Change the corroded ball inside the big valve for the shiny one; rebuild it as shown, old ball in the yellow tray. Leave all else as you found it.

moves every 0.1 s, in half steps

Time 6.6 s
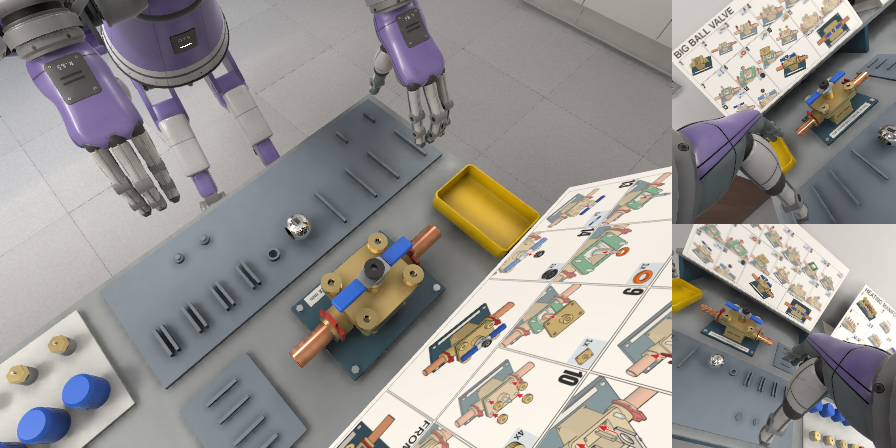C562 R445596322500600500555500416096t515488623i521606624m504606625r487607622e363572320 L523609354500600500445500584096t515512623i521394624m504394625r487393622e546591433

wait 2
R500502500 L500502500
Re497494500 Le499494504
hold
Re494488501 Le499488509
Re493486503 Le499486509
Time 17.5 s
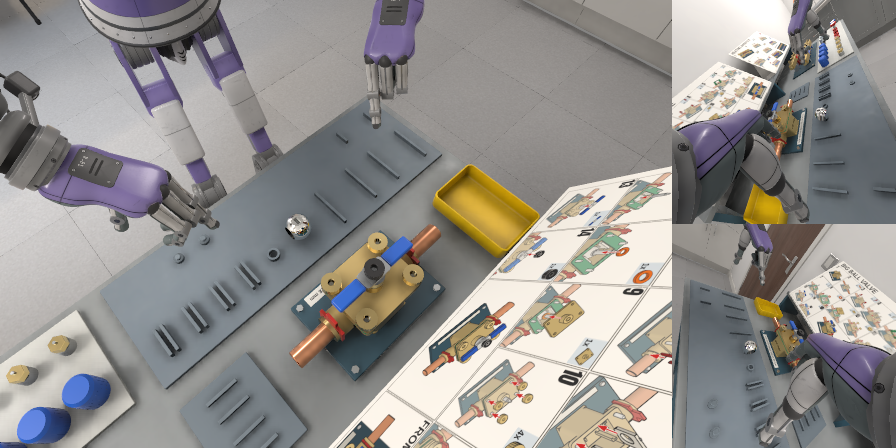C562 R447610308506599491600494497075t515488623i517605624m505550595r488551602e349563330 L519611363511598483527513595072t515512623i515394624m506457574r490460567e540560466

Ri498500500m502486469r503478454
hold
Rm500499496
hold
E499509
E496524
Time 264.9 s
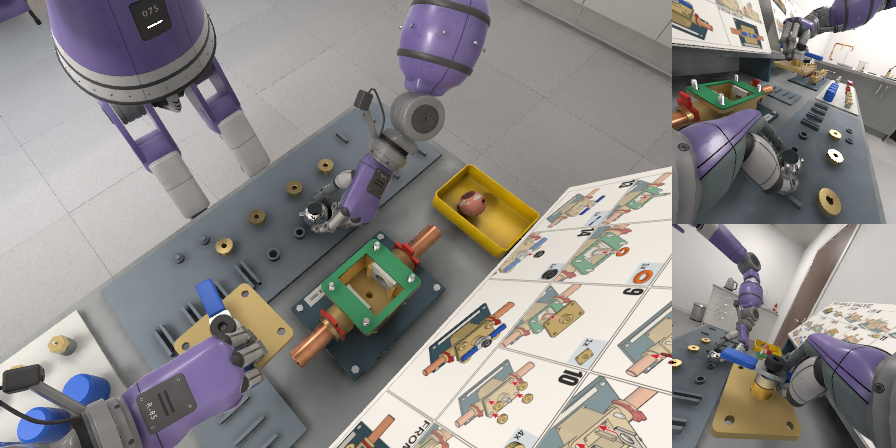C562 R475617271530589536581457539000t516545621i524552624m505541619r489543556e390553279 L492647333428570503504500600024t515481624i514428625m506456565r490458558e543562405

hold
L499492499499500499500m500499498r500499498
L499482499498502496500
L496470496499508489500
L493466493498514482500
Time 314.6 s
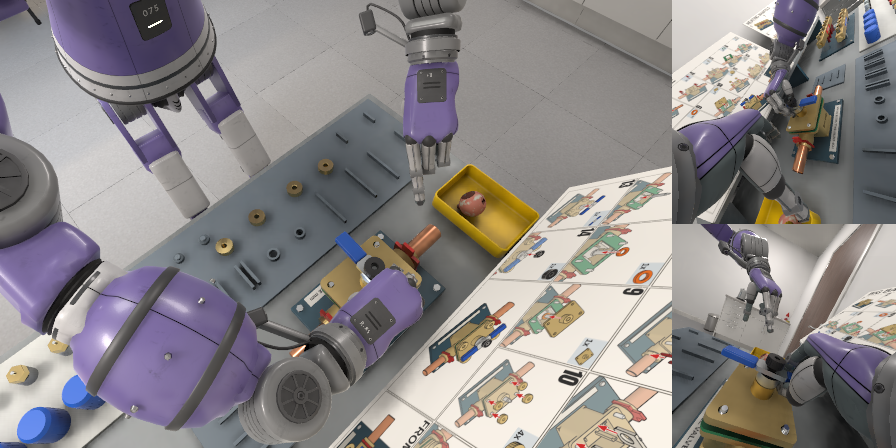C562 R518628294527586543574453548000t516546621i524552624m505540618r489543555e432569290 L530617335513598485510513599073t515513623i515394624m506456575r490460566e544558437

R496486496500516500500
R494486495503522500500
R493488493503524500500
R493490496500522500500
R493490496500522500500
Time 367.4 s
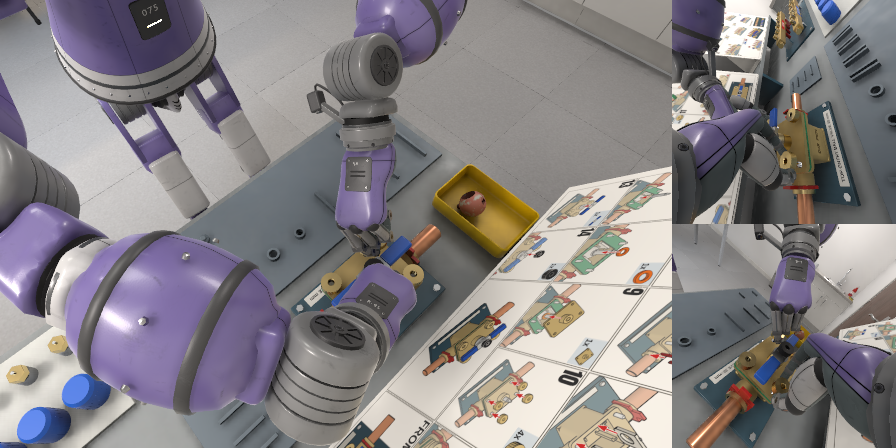C562 R510626284500600501554499584012t515528624i515564625m507545563r490542556e434566290 L514626311538591487531501595012t515471624i515435625m506455563r490457556e542568404

R500500500499494501500
hold
hold
R499502501 L504504501
R499506501 L509506502
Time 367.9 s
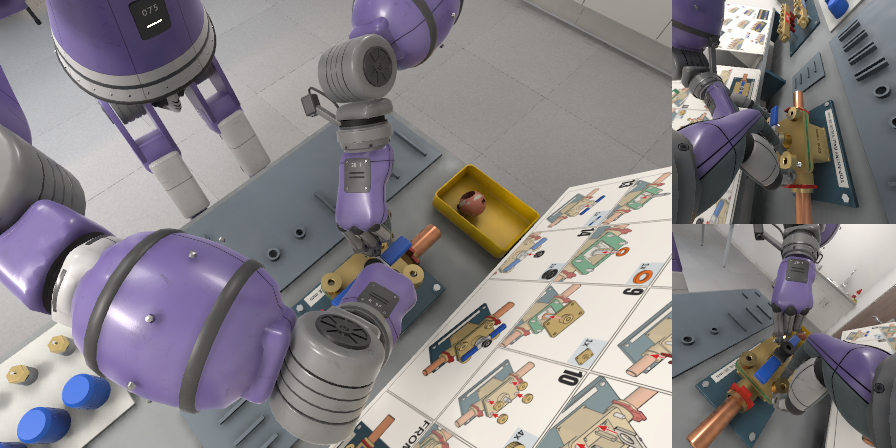C562 R510626284500600500553500585012t515528624i515564625m507545563r490542556e435566291 L515626311539591487529501596012t515471624i515435625m506455563r490457556e541570404

R499508501 L509508502
R500508500 L503508503
R500508500 L500508500
R500508500500506500500 L500508500501506501500
R500506500500530500500 L499508501503538500500
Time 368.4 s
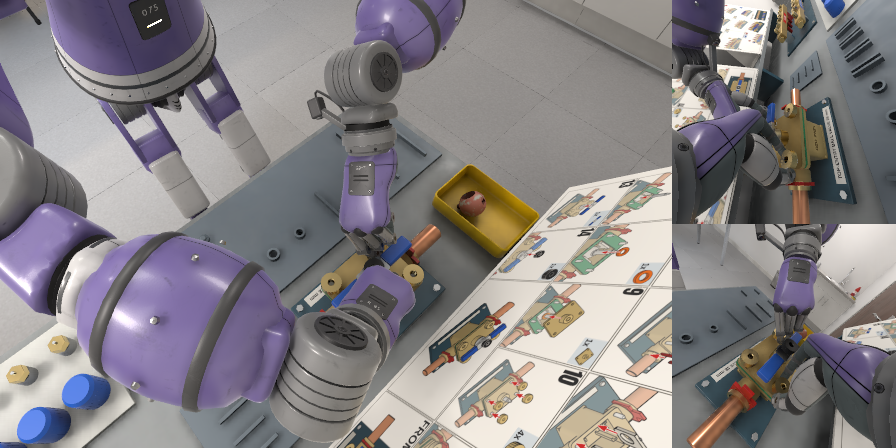C562 R510628284500600500557500582012t515528624i515564625m507545563r490542556e435568291 L516629311538591486534500594010t514470624i515435625m506455563r490457556e541570405

R501502499500554500500e436496464 L499504504501568499500e517448518
R500502500500556500500 L500502506500572500500e514430505
R500502500500546500500 L502502504500558503500
R500502500500542500500 L502502504501550501500t504485496
R500502500500540500500 L503502503501550499500e500496494
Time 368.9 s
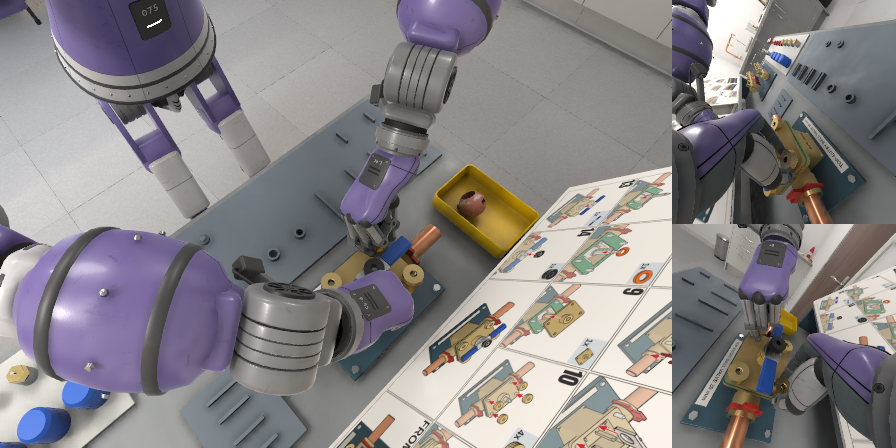C562 R510628284499600500585500552012t515528624i515564625m507545563r490542556e421566285 L516629311527591469576500565010t515469624i515435625m506455563r490457556e544557405

R500502497500544500500 L503502503501556499500e496540502
R500502497500548500500 L502502504501562501500e490566499
R501500499499546499500 L502500504501558501500
R500496500499528499500 L500496506501536501500
R500492500 L499494504
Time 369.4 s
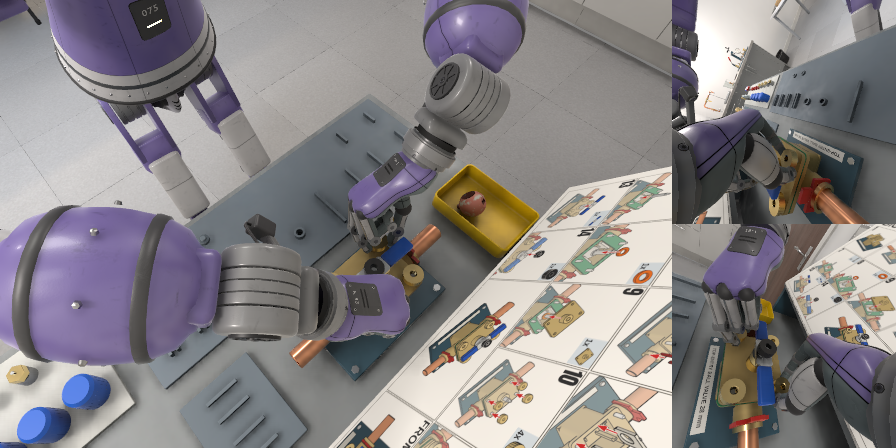C562 R510628284500600500598500518012t515528624i515564625m507545563r490542556e416561282 L516628311510591460597500523010t516469624i515434625m506455563r490457556e542566404

L499494504
R500494500500500500500 Lt501487496i503518495
hold
R500494500
R500496500t501512497i502488497r500501500 Lt500490497i502513496
R499498499t500504499i500496499r500501500 L498498509t500497499i501504499
R497500497t500499500i500501500r500499500 L496502510t500501500i500499500
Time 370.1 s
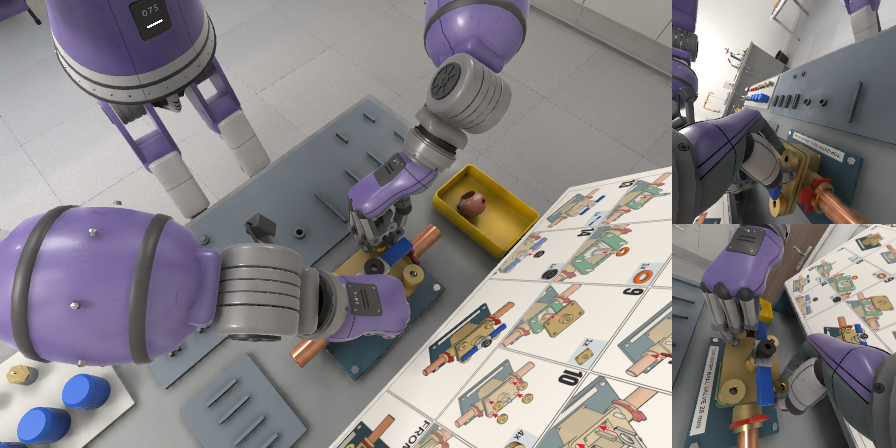C562 R510628284500600500598500518013t516527624i515565626m507545563r490543556e415560282 L516628311510591460597500523011t516469624i515433626m506455563r490457556e542566404

Rt500499500i500501500r500499500 Lt500501500i500499500
R499502499500494500500t500498500i500501500 L497502506501494501500t501502500i500499500
R500504500501468501500t500497500i500501500 L497502503500470500500t501502500i500499500
R499502501501442501500t500494500i500506499m500499502r500500502 L497502500501446499500t501507500i501495500m500501502r500501502
R499500501500432500500t499489500i500513499m500499506r500499505 L496498499500440500500t500512500i501488499m500501506r500501505
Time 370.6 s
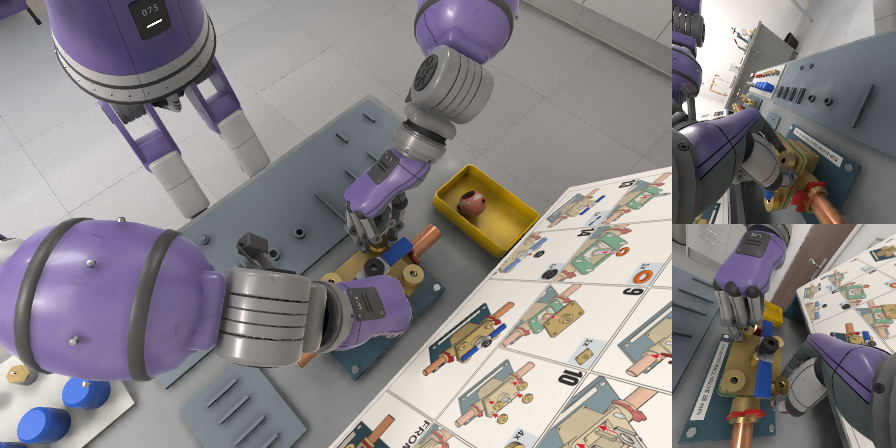C562 R510628283500600500592500539019t515523624i515569626m507545564r490542556e418564283 L515629312518591463590499543017t516474624i515429626m506455564r490457556e543564407

R501500501500432500500i500511500m500498507r500499505 L494498497499442501500t499511500m500502507r500503506e503488508
R493500502500450500500t500494500i500506500m499500506r500499506 L503498497499456501500t499507500i500495500m500501507r500502506
R479500505m499500505r500499505 L518498495m500500505r500501505
R469500499e470494486 L530498500500494500500
R465500488500500500500m500500502r500500502e468492485 L532500510t500501500i500501500m500499502
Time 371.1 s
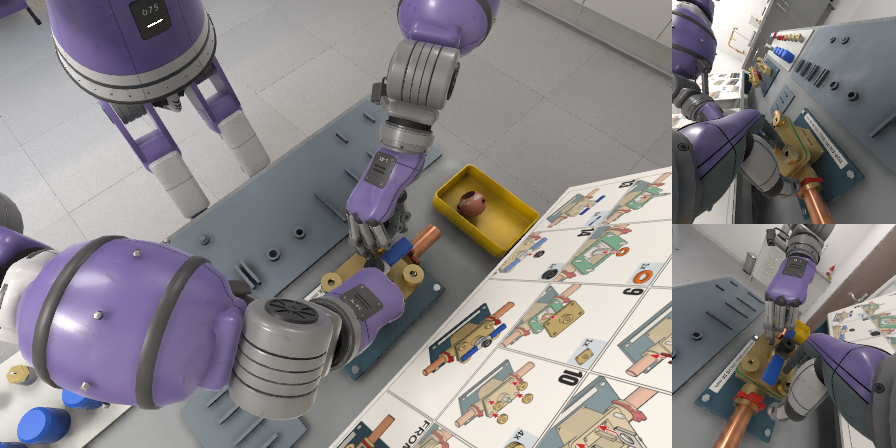C562 R506628284500600500573500568032t515514624i515579625m506543573r490540565e422567285 L518628312528591470573500568032t515485624i515420626m506457573r490460565e544562409

R478500480 L524500519r500500501
R494502476 L508500524
R506500473i500496500 L497500524
R511500470i499492500 L490502526i502509500
R513500471497502500500i498488500 L486502528i503514500
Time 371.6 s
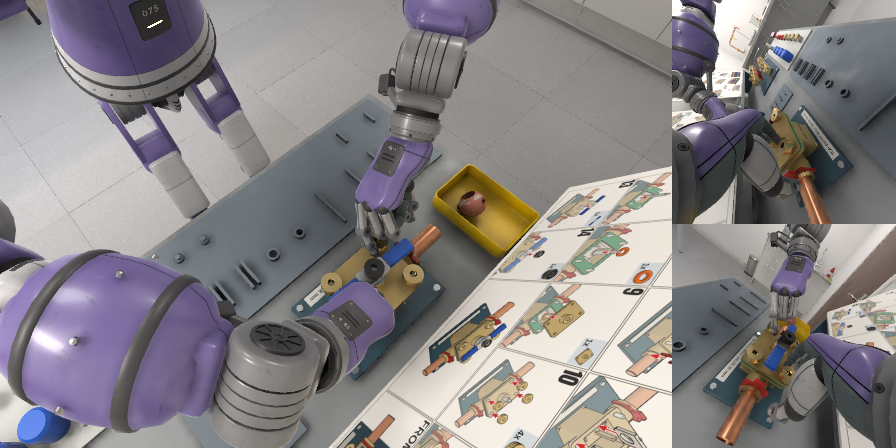C562 R504628280500600501573499569038t515514624i517590625m506543574r490540566e422567285 L521628316528591470573500569038t515485624i513409625m506456574r490460566e545562414

R511500472i498482500 L487502526i503518500
R509502475i499479500 L490502523i503523500
R506502478i501478499 L494502519i502524499
R514502499i502482499 L489502501i501521498
R533502527 L475502474i500516498
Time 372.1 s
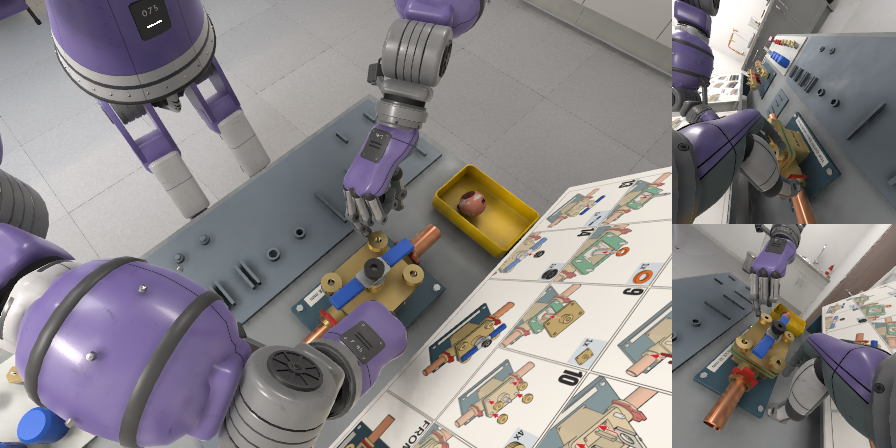C562 R508628275500600500573500568028t515514624i515571624m506543574r490540566e428567288 L516628320528591470573500568030t515486624i517426625m506456574r490460566e545563417

R524502545i501501500 L482502454
R491500551i500505501e462494482 L510500447i499495502
R462500530i500509501 L536498466i498490502
R455500502i500508501 L549498496i498491501
R468502482i500505500 L535504521i498492500
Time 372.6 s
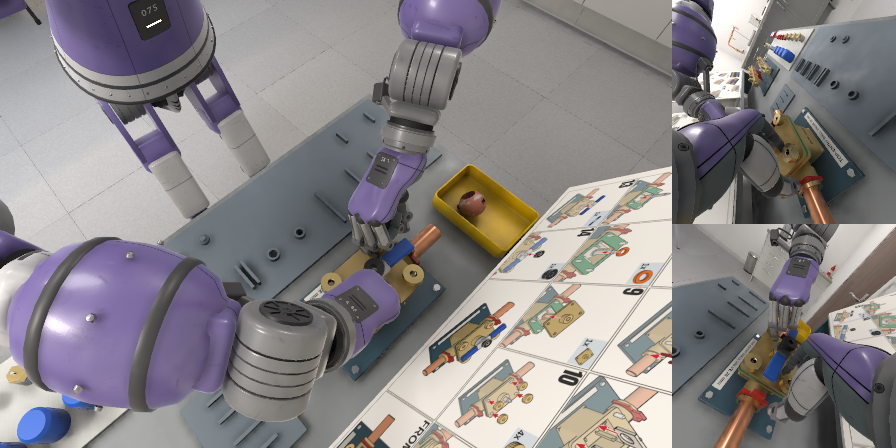C562 R505628283500600500573500568032t515514624i515578626m506543574r490540566e421566284 L519628312528591470573500568031t515486624i515424625m506456574r490460566e544563410

R490498475i500502500 L513502528
R503500473i499497500 L496502526i501501500
R510500471i498493500 L489502525i502507500
R513500471i498489499 L484502526i504512501
R513500471i498483499 L486502528i504516501
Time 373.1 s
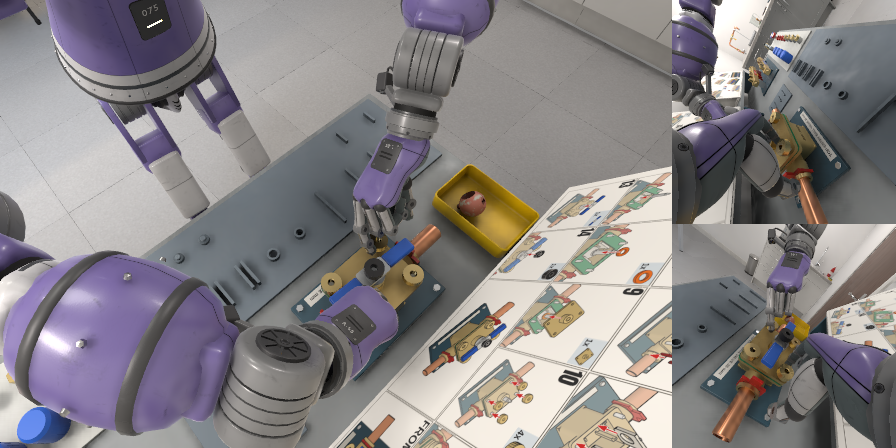C562 R506628278500600501573499569039t515514624i515593625m506543574r490540566e424567286 L519628317528591470573501569040t515486624i513407624m506456574r490460566e545563415

R509500475i499479499 L489502525i504521500e502492515
R506500481i501479499 L493502520i502524500
R516502501i503483499 L486500501i501521499
R533500527 L473502473i500516498
R524500545i501499501 L482502454
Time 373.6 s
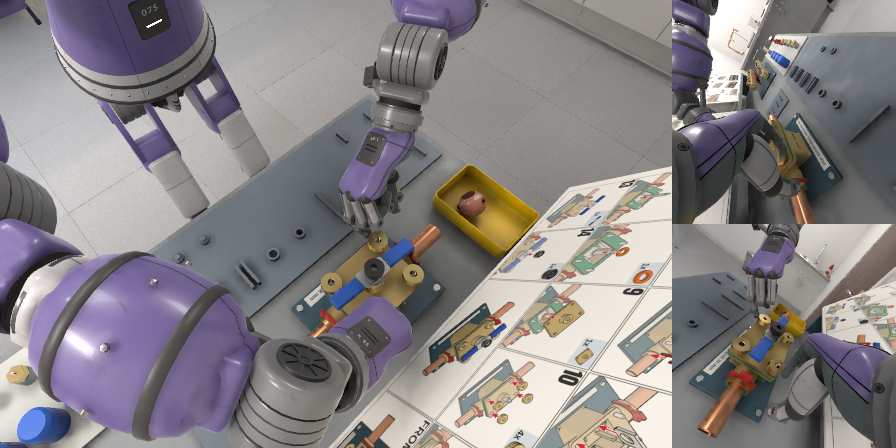C562 R510628277500600500573500568027t515514624i515569624m506543574r490540566e430567289 L514628319528591470573500568027t515486624i517431624m506456574r490460566e544563414

R491500551i500503501e461494481 L511500448i499498500
R463500532i500507501e442492472 L535498467i498491501
R453500501i499508501e446494479 L547498496i498491501
R466502481 L534500519i499492501
R489500474i500503500 L514498526i499495501
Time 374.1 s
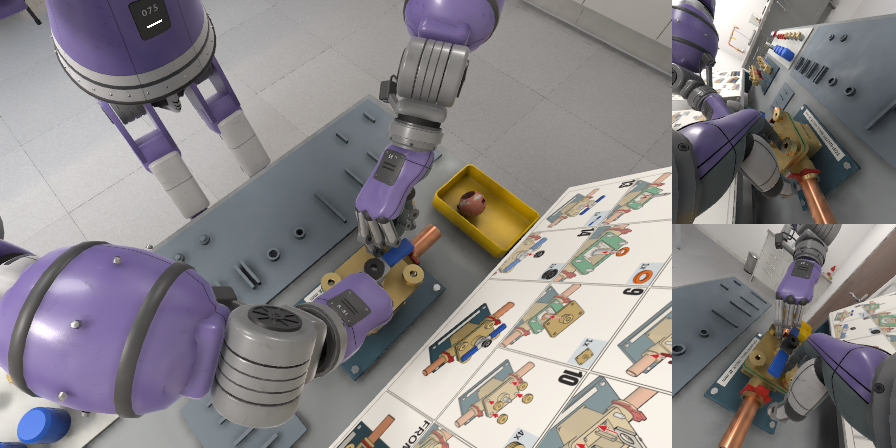C562 R504628282500600500573500568034t515514624i515583626m506543574r490540566e419566284 L521628313528591470573500568034t515486624i514418625m506456574r490460566e544562411

R504502474i500497500 L496502526
R510500471i499493500 L489502525i502506500
R514500470i498489500 L484504526i504511500
R513500471i498484500 L484502526i504516500
R509502475i499480499 L489502525i504520500
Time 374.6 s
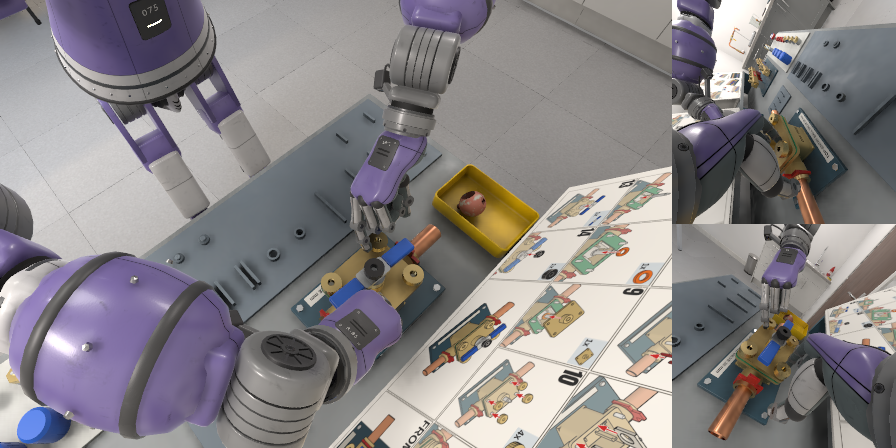C562 R507628277500600501573499569038t515514624i514591625m506543574r490540566e425567286 L518628319528591470573501568040t515486624i515407625m506456574r490460566e545562416

R506502478i501480499 L493502520i502523500
R514502499i502483499 L486502501i501520499
R531502525 L473502473i500516498
R524502545i500498500 L482502454
R491500551i500502500e461494481 L510500447i498496501e496494451
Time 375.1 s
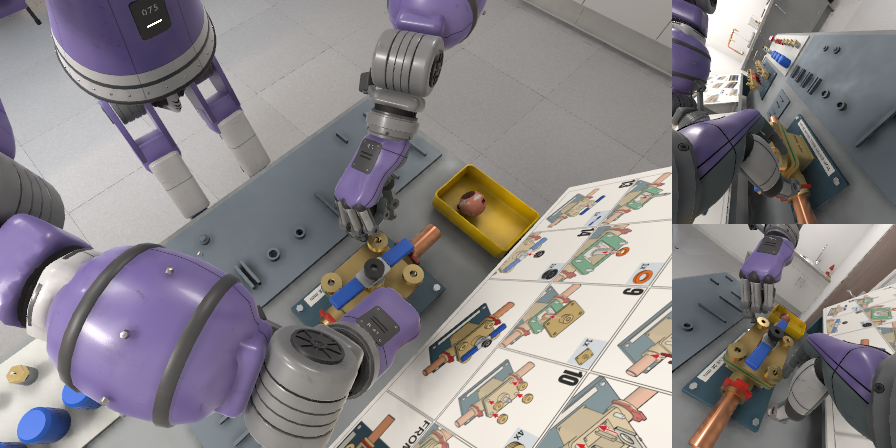C562 R511629280500600500573500568027t515514624i515570624m506543574r490540566e430567289 L514629316528591470573500568027t515486624i517432624m506456574r490460566e544564412

R463500532i500508501 L534498468i498491502
R453500501i500508501 L547498496i498491501
R466500481i500506501 L534502519
R490500475i500502500 L513500525i500497500
R506500473 L496500526
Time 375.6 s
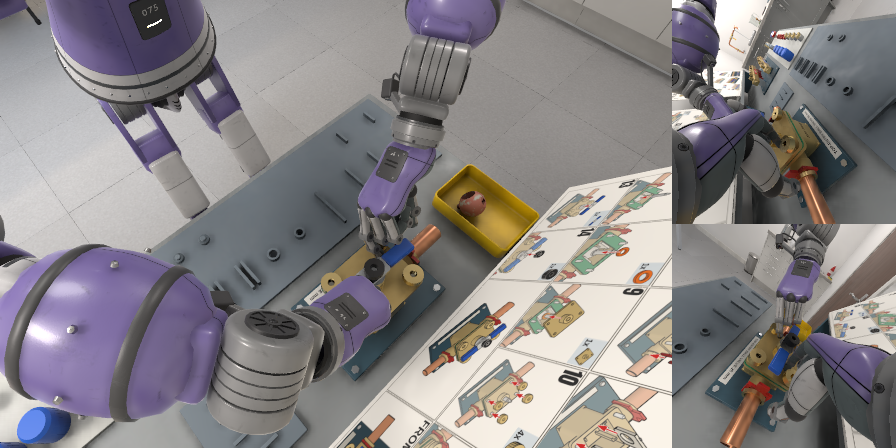C562 R504628281500600500573500568035t515514624i516585626m506543574r490540566e420567284 L521628314528591470573500568036t515486624i513414625m506456574r490460566e544562412

R510500471i499494500 L489502528i502507500
R513500471i498489500 L484502526i503512500
R511500472i498484500 L486502525i504517501
R510500474i498480500 L490502523i504521500
R506502478i500479499 L493502520i502523500
